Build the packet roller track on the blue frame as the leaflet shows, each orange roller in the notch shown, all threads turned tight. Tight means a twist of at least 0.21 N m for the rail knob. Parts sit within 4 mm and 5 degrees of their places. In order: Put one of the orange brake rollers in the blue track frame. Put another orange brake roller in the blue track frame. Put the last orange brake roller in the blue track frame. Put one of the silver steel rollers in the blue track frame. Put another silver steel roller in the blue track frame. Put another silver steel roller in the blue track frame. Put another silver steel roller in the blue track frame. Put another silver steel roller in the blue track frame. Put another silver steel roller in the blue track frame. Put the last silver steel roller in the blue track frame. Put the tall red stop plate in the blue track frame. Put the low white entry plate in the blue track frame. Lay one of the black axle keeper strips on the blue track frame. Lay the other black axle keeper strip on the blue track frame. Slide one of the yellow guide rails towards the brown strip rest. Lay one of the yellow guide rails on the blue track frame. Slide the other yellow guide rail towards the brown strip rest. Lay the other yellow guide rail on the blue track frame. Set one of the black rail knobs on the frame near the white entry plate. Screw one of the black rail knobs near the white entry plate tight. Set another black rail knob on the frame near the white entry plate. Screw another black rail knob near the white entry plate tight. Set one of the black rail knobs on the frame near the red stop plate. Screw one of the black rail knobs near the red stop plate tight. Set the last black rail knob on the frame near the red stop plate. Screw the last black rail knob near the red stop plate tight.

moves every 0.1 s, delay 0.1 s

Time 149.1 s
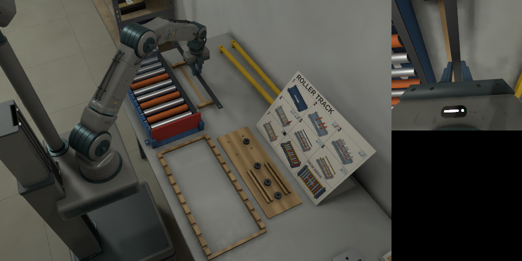C552 R499774546501600500590499544020e450679483

R474466487e477472484
R465477482
R456488478
R451495476
R448499475499500501500
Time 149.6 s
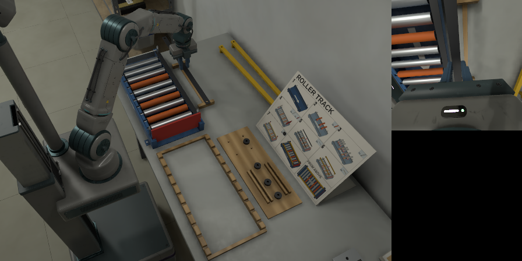C552 R483761538501600500590499544020e439665473

R448500474
R449500474
R449500474
R448499474
R448499475
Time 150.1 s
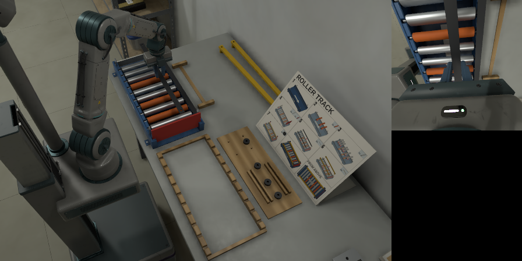C552 R457761525500600500590500544020e426653461

R449499475
R451500475
R456502478
R464505482
R477509489
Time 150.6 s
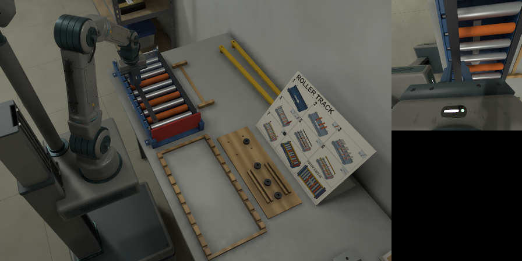C552 R432761513500600500590500544020e415647447

R488511494
R496509498
R499505499
hold
R500500500
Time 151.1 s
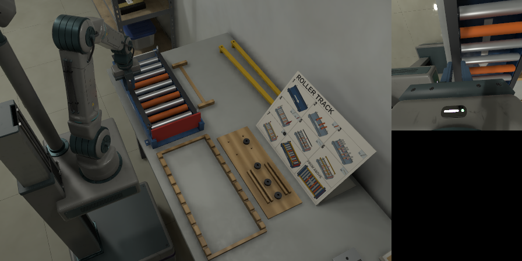C552 R427765511500600499590500544020e414647447

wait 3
R500503500
R500506500
R500508500
R500507499
R500505499
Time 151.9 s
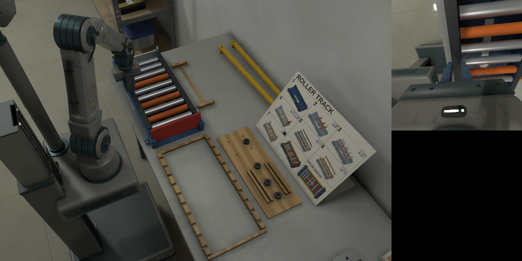C552 R427767511500600499590500544020e414647449

hold
hold
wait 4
R500506500
R500513500
R500519500
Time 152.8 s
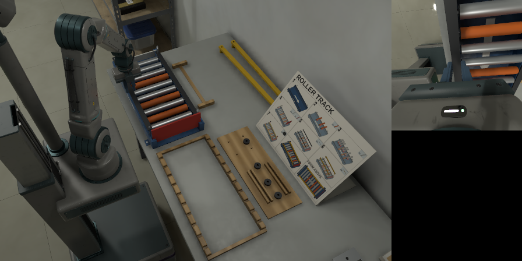C552 R427770510500600499590500544020e415648451

R500520500e500505516
R500517500
R500512500
R500506500
hold
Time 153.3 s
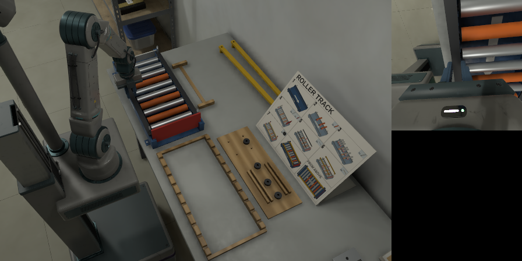C552 R427778511500600499590500544020e416650457

R500500500
hold
R500500500500500500510
R500500500500500500507
hold
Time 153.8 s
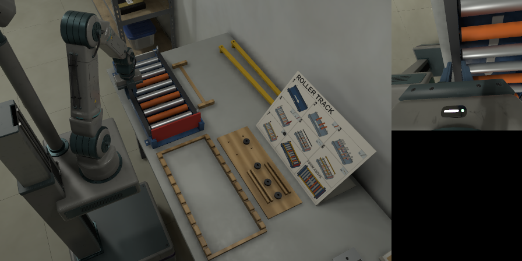C552 R427779511500600499590500544027e416650458

hold
R500498500
R500492500
R500483500
R500470500
R502461500
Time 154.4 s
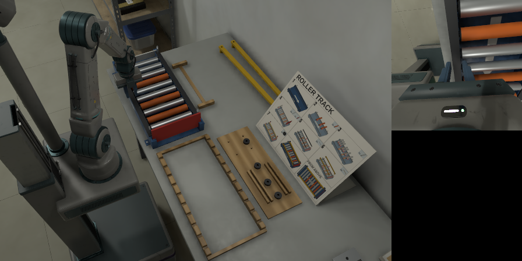C552 R427775511500600499590500544027e415649455

R508460502501500499500
R517465504501500498500
R529476509501499497500
R540486512502499496503
R549495515502499495500
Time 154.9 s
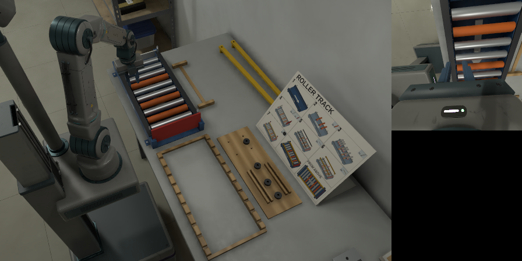C552 R434758512503600501590497544027e414646444

R555499516503500494500
R557500517503500493500
R557500518503499493500
R556499517503499494500
R556500517504499494503
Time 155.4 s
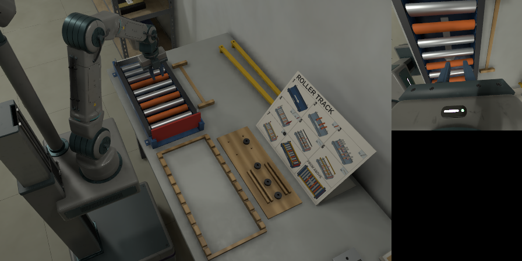C552 R461756521512599505588487545030e421649452

R556500517504499493500
R556500517504499493500e517512520
R556499518504500494500
R556499518503500494500
R556500517503499493500
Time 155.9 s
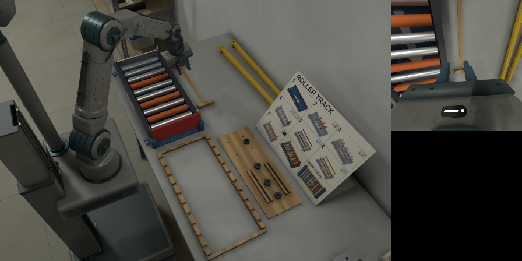C552 R489756529522597511586475545033e430655462

R556500517504499493504
R556499517504499494500
R556499517504500494503
R556500517504499494500
R556499517504499493500
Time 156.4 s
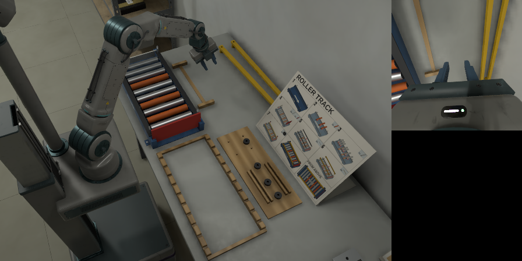C552 R518756538532593517582464544037e444664470

R556499517503499493500
R553500517503500494500
R546503515503500495503
R537508512503500495500
R524518508
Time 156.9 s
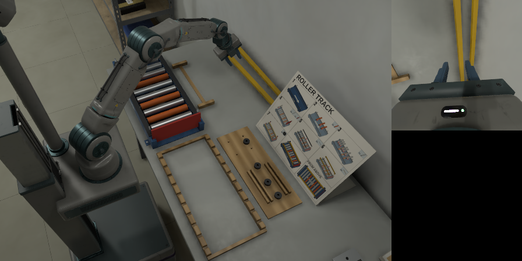C552 R545757546541589521577454543040e459679476

R513526505502499498500
R505525503
R501519501
R500512500
R500506499
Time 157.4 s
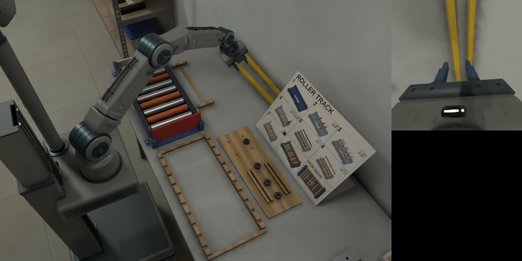C552 R552767548544587524575450543040e464687479

R500501499
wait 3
R500500500
hold
hold
R503507502
R507515504500500500496
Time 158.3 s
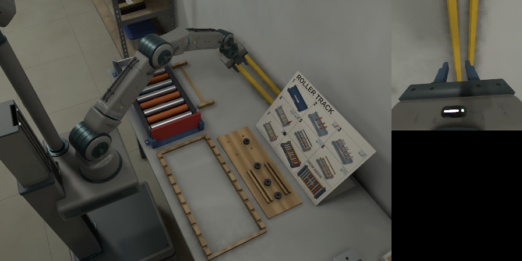C552 R552769548544587524575450543040e464688479

R512526506
R515531508500501500500
R515532508
R513528508
R511522506
